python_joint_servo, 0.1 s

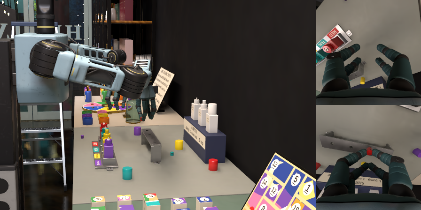R joints 73 -3 -78 79 -113 96 155, 434 109 146, 7 4 -100, -24 97 2, 8, tips 19 -9 130, 19 14 131, -19 5 130, -19 -5 130. L joints 116 93 -122 135 -96 86 99, 330 328 150, 0 0 -100, 55 83 0, 36, tips 19 26 131, 19 -26 131, -19 -26 131, -19 26 131. Torso joints 797. Base. Camera 171 -1573 523, 18 97 -19, 98 -18 2
right.servo_j([1.271, -0.057, -1.366, 1.377, -1.972, 1.667, 2.700])
right.gripper.move(0.008)
right.move_thumb(0.019, -0.009, 0.130)
right.move_index(0.019, 0.014, 0.131)
right.move_middle(-0.019, 0.005, 0.130)
right.move_ring(-0.019, -0.005, 0.130)
left.servo_j([2.016, 1.625, -2.136, 2.359, -1.675, 1.501, 1.729])
left.gripper.move(0.036)
left.move_thumb(0.019, 0.026, 0.131)
left.move_index(0.019, -0.026, 0.131)
left.move_middle(-0.019, -0.026, 0.131)
left.move_ring(-0.019, 0.026, 0.131)
torso.move(0.797)
base.move(0.000, 0.000, 0.000)

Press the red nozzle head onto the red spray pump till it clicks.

right.servo_j([1.272, -0.058, -1.367, 1.379, -1.973, 1.668, 2.702])
right.gripper.move(0.000)
right.move_thumb(0.019, 0.002, 0.125)
right.move_index(0.019, -0.006, 0.121)
right.move_middle(-0.019, -0.012, 0.120)
right.move_ring(-0.019, 0.012, 0.120)
left.servo_j([2.017, 1.631, -2.135, 2.362, -1.677, 1.503, 1.726])
left.move_middle(-0.019, -0.026, 0.130)
base.move(-0.002, 0.001, 0.000)
